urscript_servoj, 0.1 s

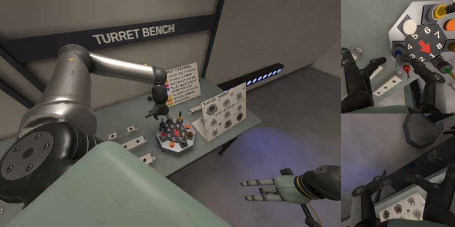R joints 111 60 -123 134 -70 0 40, 371 -264 202, -3 5 -100, -51 86 6, 18, tips 0 -19 129, 23 102 129, 0 17 131, -23 102 129. L joints 100 59 -116 115 -73 -3 -117, 453 319 171, 0 2 -100, 15 -99 -1, 55, tips 0 37 145, 23 -101 131, 0 -35 146, -23 -100 131. Torso joints 851. Base. Head 32 50. Camera 120 41 753, 54 34 -77, 54 -84 0
servoj([1.9404, 1.0404, -2.1543, 2.3301, -1.2149, 0.0024, 0.6929]) # right
rq_move(218) # right
set_thumb([0.000, -0.019, 0.129]) # right
set_index([0.023, 0.102, 0.129]) # right
set_middle([0.000, 0.017, 0.131]) # right
set_ring([-0.023, 0.102, 0.129]) # right
servoj([1.7524, 1.0253, -2.0213, 2.0046, -1.2734, -0.0499, -2.0429]) # left
rq_move(145) # left
set_thumb([0.000, 0.037, 0.145]) # left
set_index([0.023, -0.101, 0.131]) # left
set_middle([0.000, -0.035, 0.146]) # left
set_ring([-0.023, -0.100, 0.131]) # left
set_torso([0.851])
set_base([0.000, 0.000, 0.0000])
set_head([0.5665, 0.8730])

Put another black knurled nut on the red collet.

servoj([1.9363, 1.0402, -2.1533, 2.3279, -1.2130, -0.0016, 0.6903]) # right
set_ring([-0.023, 0.103, 0.129]) # right
servoj([1.9152, 1.0285, -2.0799, 2.0446, -1.3141, 0.0315, -2.0166]) # left
rq_move(143) # left
set_thumb([0.000, 0.038, 0.145]) # left
set_index([0.023, -0.103, 0.129]) # left
set_middle([0.000, -0.036, 0.146]) # left
set_ring([-0.023, -0.102, 0.130]) # left
set_torso([0.852])
set_base([0.000, 0.000, 0.0003])
